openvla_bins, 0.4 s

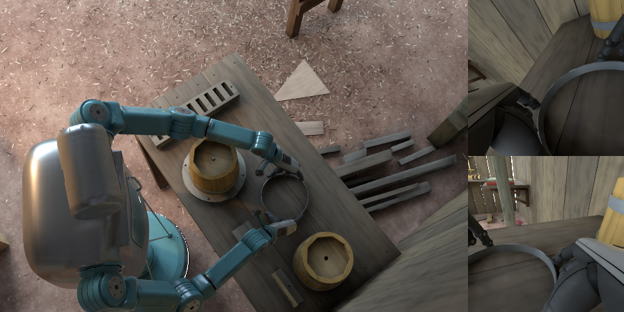R 179 209 1708, 4 -32 95, 100 9 -2, 77, tips 13 -16 121, 15 109 122, 6 44 75. L 190 79 1754, -3 50 87, -100 -8 1, 74, tips 14 14 122, 15 -107 123, 6 -43 74. Base. Camera 1683, 2 -35 -94

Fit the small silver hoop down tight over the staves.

128 124 118 128 128 128 165 130 131 128 128 125 128 128 128 128 128 125 118 128 128 128 155 130 127 128 128 129 128 128 128 128 128 128 128
